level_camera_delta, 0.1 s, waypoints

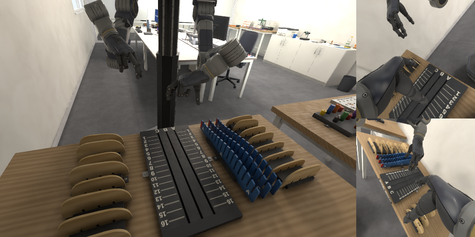R -183 237 646, 8 100 -4, 77 -9 -63, 96, tips 15 -12 123, 24 105 124, 6 106 125, -10 40 66, -22 39 60. L 42 303 564, -13 99 1, 99 13 -7, 96, tips 15 12 123, 24 -105 124, 6 -106 125, -10 -40 66, -21 -38 60. Base. Camera 517, 4 58 82, 100 -6 0

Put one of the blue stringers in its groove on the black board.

R603525556497461497500t500500500i499500500m500500500r500500500l501500501 L500500500t500500500i499500500m500500500r500500500l500500501
